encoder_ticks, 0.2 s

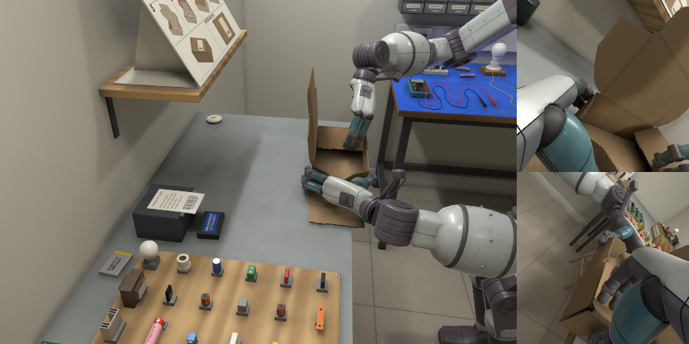R joints 39 46 -38 119 69 -63 -49, 541 -108 855, 24 6 -97, 1 100 6, 44, tips 22 26 153, 30 90 154, 6 91 154. L joints 10 12 -1 106 82 -51 10, 572 70 839, 0 -97 -24, -100 0 0, 119, tips 25 22 146, 32 -144 142, 7 -144 146. Torso joints 513. Base. Camera 626 1035 1467, 14 -82 -55, -99 -17 -1
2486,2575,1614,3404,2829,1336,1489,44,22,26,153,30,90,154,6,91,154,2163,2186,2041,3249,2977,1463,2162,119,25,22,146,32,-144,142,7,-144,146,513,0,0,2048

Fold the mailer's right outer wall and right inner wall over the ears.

2502,2569,1598,3406,2800,1307,1510,38,22,31,153,30,87,154,6,88,154,2163,2187,2041,3249,2977,1462,2163,119,25,20,147,32,-143,143,7,-144,146,513,0,0,2048
